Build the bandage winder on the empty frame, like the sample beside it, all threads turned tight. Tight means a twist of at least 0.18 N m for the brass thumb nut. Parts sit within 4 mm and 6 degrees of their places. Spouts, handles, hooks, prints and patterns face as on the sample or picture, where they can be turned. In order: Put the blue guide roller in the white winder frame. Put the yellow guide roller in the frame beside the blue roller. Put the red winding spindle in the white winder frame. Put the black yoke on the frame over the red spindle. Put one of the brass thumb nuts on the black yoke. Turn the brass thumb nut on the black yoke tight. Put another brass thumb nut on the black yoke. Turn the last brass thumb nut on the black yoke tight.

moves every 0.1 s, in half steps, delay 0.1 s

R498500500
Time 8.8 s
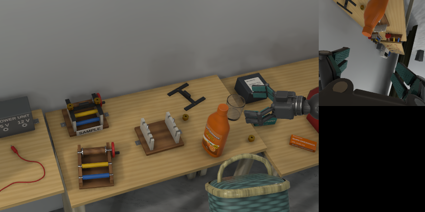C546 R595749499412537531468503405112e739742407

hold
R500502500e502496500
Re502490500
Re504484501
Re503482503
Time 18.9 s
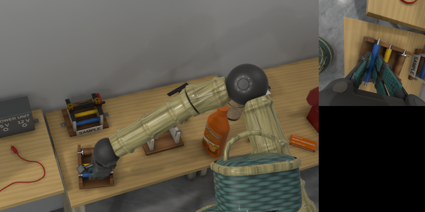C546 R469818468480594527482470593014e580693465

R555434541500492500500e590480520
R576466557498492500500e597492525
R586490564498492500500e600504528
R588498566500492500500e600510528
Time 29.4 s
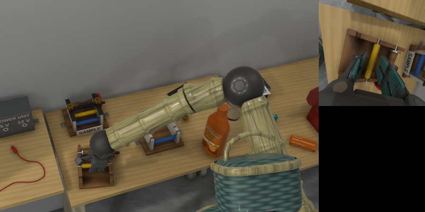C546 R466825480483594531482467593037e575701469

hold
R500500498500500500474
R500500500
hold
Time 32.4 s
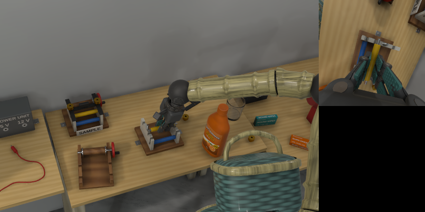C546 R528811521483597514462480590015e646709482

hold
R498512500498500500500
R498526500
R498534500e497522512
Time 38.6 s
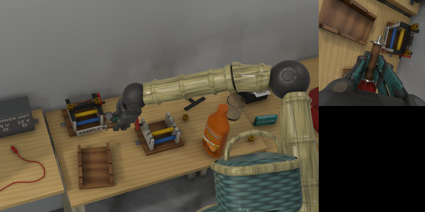C546 R493799515477594526472468591020e617701479

R586500556500492500500e584518510
R586500556500494498500e584522510
R586500556500494498500
R583504553500494500500
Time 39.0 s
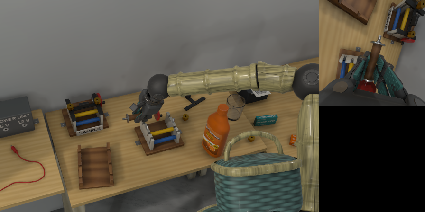C546 R512799527476594525467468589020e636705481

R568520543500494500500e560530507
R550538533500494498500
R527548518500496498500
R507542506500498500500
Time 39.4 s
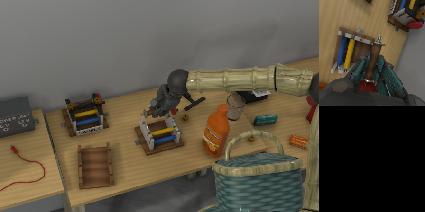C546 R523805534475594523463468588020e645711483

R500524498
R500508498
hold
hold
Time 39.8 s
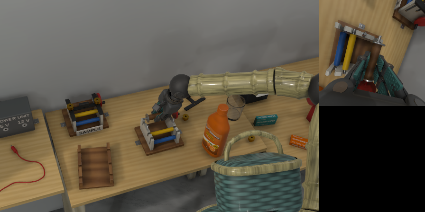C546 R524810534474594523463468587020e645712483

hold
hold
R500510502
R500522502e500518508
R498530502e500522510
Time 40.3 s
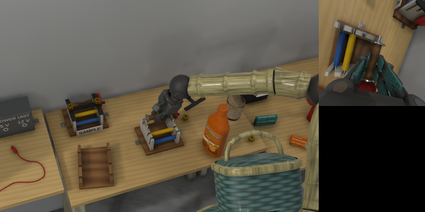C546 R524812535474594523463468587020e645714484

R500530502e496514507
R500528500
R498526498500498500510
R498518500500498500507
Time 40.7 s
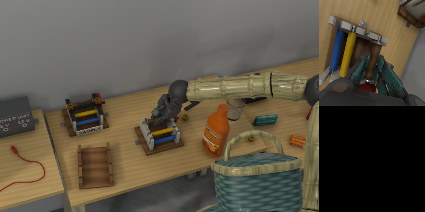C546 R523818535474594523463468587022e643717486

hold
hold
hold
hold
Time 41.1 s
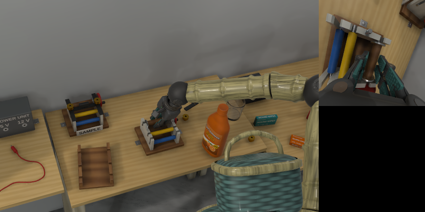C546 R523819535474594523462468587027e643717486

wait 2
R508476493
R515450487498504502500
R523422480494514501500e528460475
R527408479488526499508e529454471
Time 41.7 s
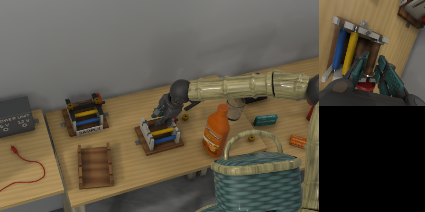C546 R527809532475594523467470589027e647711482

R530410492486532499500e524456473
R533420509484534499500e517464477
R537442539484536499500e509482488
R539464566484536499500
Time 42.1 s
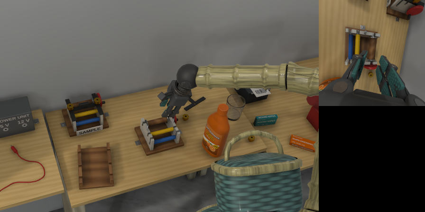C546 R533793533480596518487479597035e652704478

R539484586486534497500
R538496596488532497500e480524518
R538500600488532497500e476534524
R539502603489534495500e469532522
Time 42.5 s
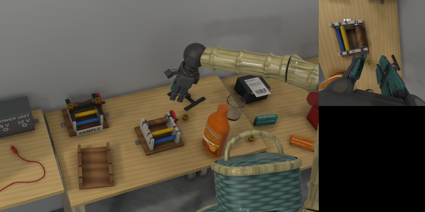C546 R541790552485598512512489599035e648708481

R537502602491534496500e458528522
R537502602493534496500e454534525
R535510596493534494500e449540526
R532526587491536494500
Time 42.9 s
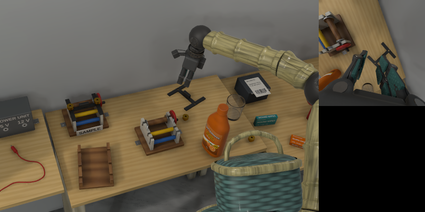C546 R550790574490599507537497593035e638716486

R524550567493536492500
R517570545493536492500
R509590523493534492500
R502600509495532493500e474552517
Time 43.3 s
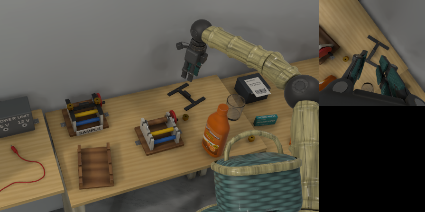C546 R555802587496600502561501580035e628727491

R498586502497526493500
R500558500499518496500
R500528498498510498500
hold
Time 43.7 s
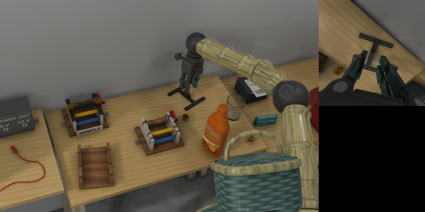C546 R555819588500600499573500568035e624734493

hold
hold
R500514498502500500500
R498528498
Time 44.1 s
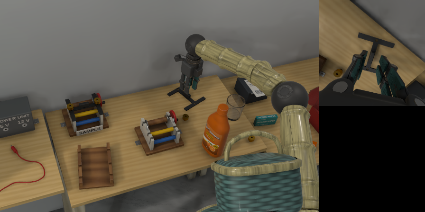C546 R555820588500600500574500567035e624734493

R498536498502500500500
R498536498
R500532498
R500526500e503520505
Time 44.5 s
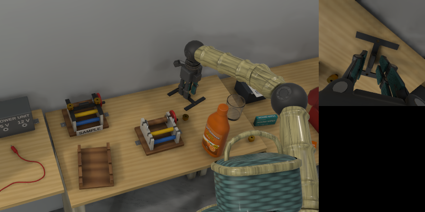C546 R555829587500600500574500567035e624737494

R500514500
hold
hold
R498500500500500500473
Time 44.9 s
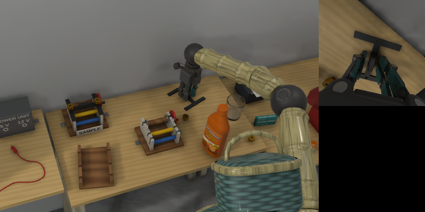C546 R555830587500600501574500567035e625739494

hold
hold
R500498498
hold
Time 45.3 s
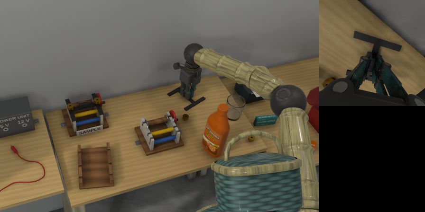C546 R555830587500600500574500567012e625739494

hold
R500500500
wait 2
R501476496500496500500
R504448491500488500500
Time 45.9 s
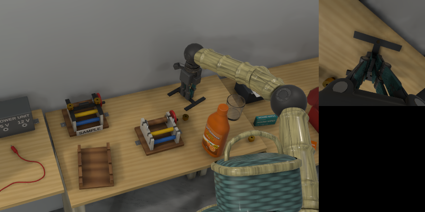C546 R555827587500600501572500569012e625738494

R505420485500478500500
R506408481500468500500e528452486
R503406476500464500500e530452484
R497416469498462500500e524454483
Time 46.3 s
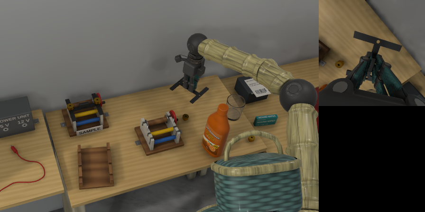C546 R556810583500600501557499582012e631727491

R487432456498462500500e522456482
R477450446500462500500e522460484
R463470433500462500500e519468486
R455484423498464500500
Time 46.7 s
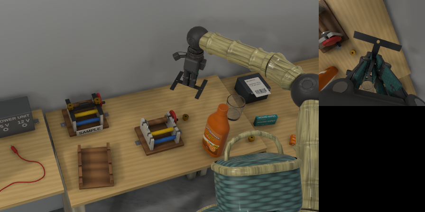C546 R551798571500600501530499595012e636718487

R451496416498464500500
R447498413500462500500e508480490
R446500410500462502500e506486493
R446500410498464502500e499486494
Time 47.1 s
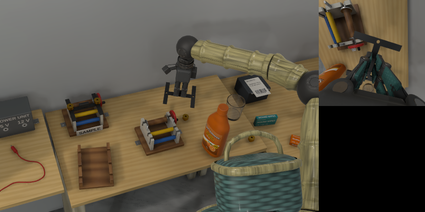C546 R540798552500600501502499600012e637713485

R448500411498464500500e493486494
R448500411498462500500e491488496
R449504415498462500500e488492497
R453510424498466500500e485500501
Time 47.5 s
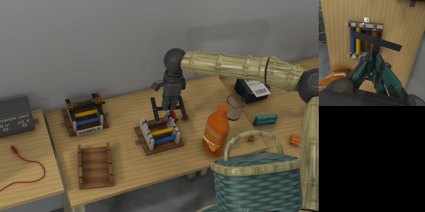C546 R529798533500600501474499597012e635709484

R468522450500474502500
R486532479500484502500
R499524494
hold
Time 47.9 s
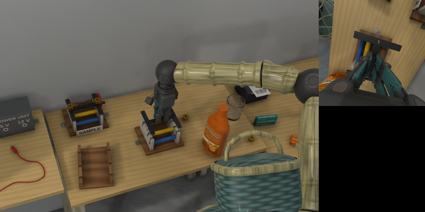C546 R525803526499600500461499592012e634712485

R500498500500500500500
hold
hold
R500506502
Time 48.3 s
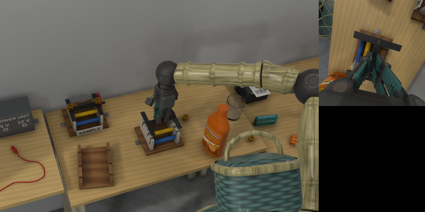C546 R525803526499600500461499592012e634712485

R500510500500500498500
R500510500
R500510500
R500510500
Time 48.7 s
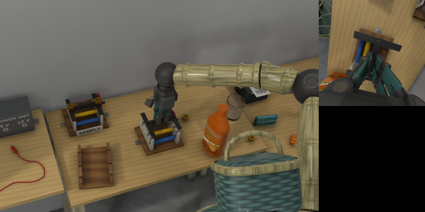C546 R525806526500600500461500592012e633712485

R498510500
R498510500
R498512500
R500512500
